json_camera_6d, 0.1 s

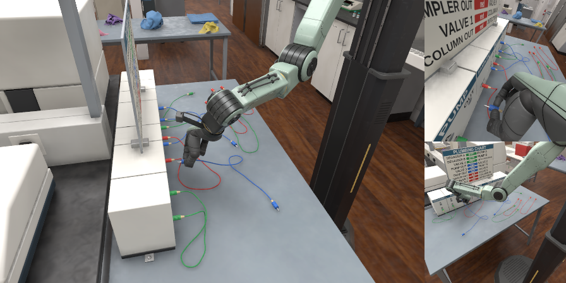R -79 67 888, -33 88 34, -13 -40 91, 0, tips 22 42 128, 25 68 131, 8 54 76, -14 52 67. Base. Camera 680, 0 -81 -58
{"arm": {"position": [-0.079, 0.067, 0.888], "rotation": [-0.935, -0.254, -0.246, -0.131, -0.396, 0.909], "gripper": 0.000, "thumb": [0.022, 0.042, 0.128], "index": [0.025, 0.068, 0.131], "middle": [0.008, 0.054, 0.076], "ring": [-0.014, 0.052, 0.067]}, "base": [0.000, 0.000, 0.000]}

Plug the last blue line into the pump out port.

{"arm": {"position": [-0.079, 0.067, 0.888], "rotation": [-0.935, -0.254, -0.247, -0.132, -0.395, 0.909], "gripper": 0.000, "thumb": [0.024, 0.046, 0.127], "index": [0.025, 0.064, 0.129], "middle": [0.008, 0.055, 0.075], "ring": [-0.013, 0.052, 0.067]}, "base": [0.000, 0.000, 0.000]}
